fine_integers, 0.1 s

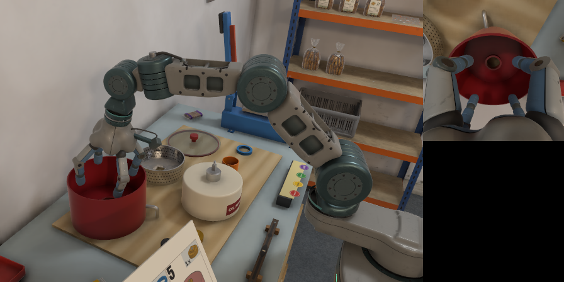R 751 97 136, 20 3 -98, 55 82 13, 112, tips 0 -67 158, 64 0 158, 0 64 158, -64 0 158. Base. Camera 272 756 695, 28 -83 -49, -93 -36 9
75052,9724,13623,8750,28251,1256,11203,0,-6659,15777,6381,0,15768,0,6444,15796,-6410,0,15792,0,0,0

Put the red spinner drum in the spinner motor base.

75006,9624,11633,8753,28243,1262,15455,0,-8688,15765,8753,0,15749,0,8720,15778,-8683,0,15772,6,0,-3
